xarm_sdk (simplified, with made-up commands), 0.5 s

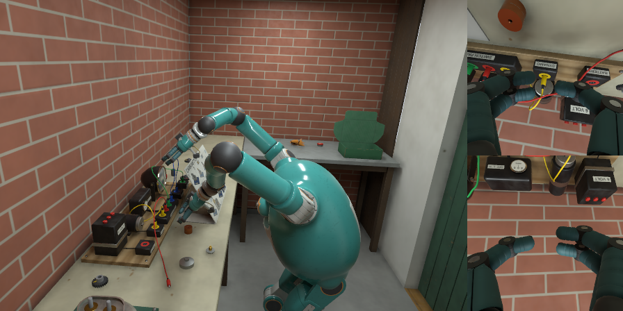R 594 -2 328, 74 7 -67, -11 99 -1, 26, tips 0 -22 130, 12 21 131, -12 21 131. L 509 83 111, 63 -11 -77, 3 99 -12, 23, tips 0 20 129, 12 -19 131, -12 -19 131. Base. Camera 232 1186 752, 6 -95 -31, -100 -7 4
right.set_servo_cartesian([593.7, -2.4, 328.5, -178.8, 48.2, -172.8])
right.set_gripper_position(172)
right.move_thumb(0.0, -21.7, 129.8)
right.move_index(11.5, 20.7, 130.5)
right.move_middle(-11.5, 21.0, 130.6)
left.set_servo_cartesian([509.2, 82.9, 110.6, -171.4, 38.8, -176.4])
left.set_gripper_position(152)
left.move_thumb(0.0, 20.3, 129.4)
left.move_index(11.5, -19.2, 130.8)
left.move_middle(-11.5, -19.4, 130.6)
base.move(0.0, 0.0, 0.0)

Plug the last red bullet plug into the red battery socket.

right.set_servo_cartesian([593.8, -1.7, 327.7, -178.7, 48.1, -172.7])
right.set_gripper_position(169)
right.move_thumb(0.0, -21.6, 129.8)
right.move_index(11.5, 20.3, 130.7)
right.move_middle(-11.5, 21.7, 130.2)
left.set_servo_cartesian([497.7, 131.9, 117.4, -141.6, 11.6, -113.8])
left.set_gripper_position(154)
left.move_thumb(0.0, 20.5, 129.6)
left.move_index(11.5, -19.3, 130.9)
left.move_middle(-11.5, -19.7, 131.0)
base.move(0.0, 0.1, 0.0)
